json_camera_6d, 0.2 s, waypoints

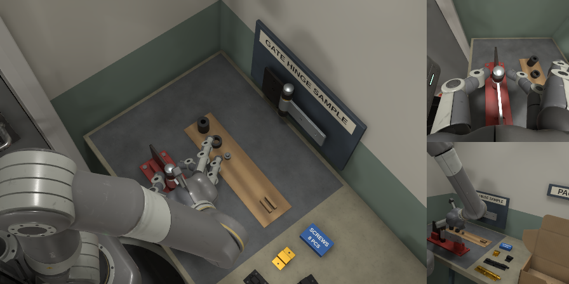R -97 71 1188, -40 -41 82, 86 -46 19, 32, tips 0 -28 176, 30 113 167, 0 27 178, -30 114 166. Camera 1227, -1 -44 -90
{"arm": {"position": [-0.097, 0.071, 1.188], "rotation": [-0.301, -0.785, -0.542, 0.865, -0.464, 0.192], "gripper": 0.032, "thumb": [0.000, -0.028, 0.176], "index": [0.030, 0.113, 0.167], "middle": [0.000, 0.027, 0.178], "ring": [-0.030, 0.114, 0.166]}}

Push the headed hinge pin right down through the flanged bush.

{"arm": {"position": [-0.097, 0.071, 1.188], "rotation": [-0.301, -0.785, -0.542, 0.865, -0.464, 0.192], "gripper": 0.033, "thumb": [0.000, -0.029, 0.176], "index": [0.030, 0.117, 0.164], "middle": [0.000, 0.028, 0.178], "ring": [-0.030, 0.120, 0.161]}}
